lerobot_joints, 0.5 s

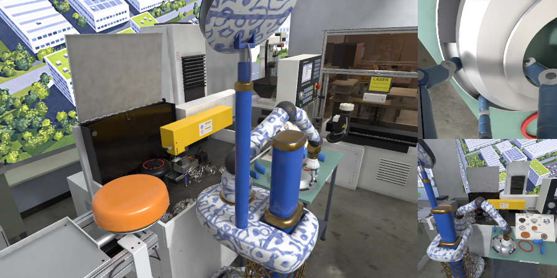R joints 106 53 -3 83 7 45 -62, -97 -511 152, 5 1 -100, 63 -77 2, 70, tips 0 -46 146, 35 20 146, -40 16 146. Torso joints 557. Base. Camera -474 820 947, 59 -71 -38, -78 -63 -4
{"j1.pos": 106.4, "j2.pos": 52.9, "j3.pos": -2.8, "j4.pos": 83.3, "j5.pos": 6.6, "j6.pos": 45.4, "j7.pos": -62.1, "grip.pos": 49, "thumb_x.pos": 0.0, "thumb_y.pos": -45.8, "thumb_z.pos": 145.9, "index_x.pos": 34.6, "index_y.pos": 20.3, "index_z.pos": 145.7, "middle_x.pos": -39.6, "middle_y.pos": 16.0, "middle_z.pos": 145.5, "t1.pos": 557.1, "forward.pos": 0.0, "left.pos": 0.0, "turn_left.pos": 0.0}

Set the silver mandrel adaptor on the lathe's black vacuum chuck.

{"j1.pos": 107.4, "j2.pos": 50.1, "j3.pos": -2.0, "j4.pos": 83.0, "j5.pos": 7.3, "j6.pos": 49.3, "j7.pos": -63.0, "grip.pos": 39, "thumb_x.pos": 0.0, "thumb_y.pos": -27.4, "thumb_z.pos": 142.4, "index_x.pos": 8.6, "index_y.pos": 2.3, "index_z.pos": 135.7, "middle_x.pos": -11.0, "middle_y.pos": 17.2, "middle_z.pos": 139.1, "t1.pos": 557.6, "forward.pos": 0.1, "left.pos": 0.0, "turn_left.pos": 0.0}
